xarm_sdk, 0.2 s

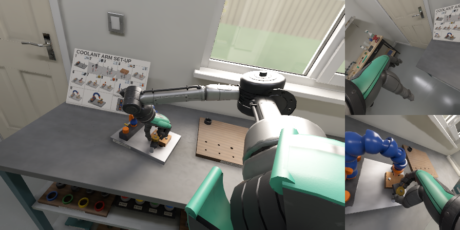R 420 -439 81, 0 -1 -100, -26 -96 1, 29, tips 22 25 124, 24 69 125, 5 68 125, -10 42 57, -22 41 52. L 555 -38 489, 0 0 -100, -100 0 0, 96, tips 15 12 123, 21 -106 124, 4 -106 125, -13 -107 122, -28 -104 102. Base. Head -53 26. Camera 136 -74 486, 45 -72 -53, -79 -60 15
right.set_servo_cartesian([420.5, -439.4, 80.7, 179.6, -0.2, -15.2])
right.set_gripper_position(256)
right.move_thumb(22.3, 24.6, 124.0)
right.move_index(24.0, 69.0, 124.8)
right.move_middle(5.3, 68.2, 124.6)
right.move_ring(-10.0, 42.4, 56.5)
right.move_little(-22.1, 40.9, 51.5)
left.set_servo_cartesian([555.2, -38.1, 488.5, 180.0, -0.1, -90.0])
left.set_gripper_position(850)
left.move_thumb(15.1, 12.0, 123.1)
left.move_index(21.1, -105.7, 124.2)
left.move_middle(4.0, -106.2, 125.3)
left.move_ring(-12.5, -106.9, 121.5)
left.move_little(-28.1, -104.4, 102.2)
base.move(0.0, 0.0, 0.0)
head.move(-53.4, 26.3)

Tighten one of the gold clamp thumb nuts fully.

right.set_servo_cartesian([420.7, -439.5, 80.2, 179.6, -0.2, -29.2])
right.set_gripper_position(301)
right.move_thumb(16.9, 21.8, 123.9)
right.move_index(24.0, 70.2, 124.7)
right.move_middle(6.2, 72.0, 124.8)
right.move_ring(-10.0, 41.4, 60.5)
right.move_little(-20.9, 39.5, 56.0)
left.set_servo_cartesian([555.4, -38.3, 488.4, 180.0, -0.1, -90.0])
